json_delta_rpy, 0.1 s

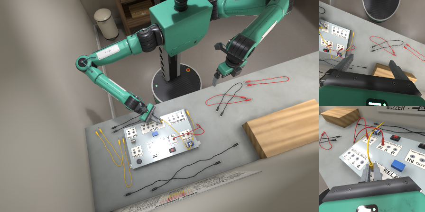R 504 -407 71, 68 48 -56, 58 -82 0, 11. L 554 -47 346, 0 0 -100, 0 100 0, 110. Base. Camera 813 -467 1033, -38 10 -92, 46 88 -10

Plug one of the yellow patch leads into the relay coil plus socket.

{"right": {"position": {"x": 0.0, "y": -0.1, "z": -3.9}, "grip": 0.00}}
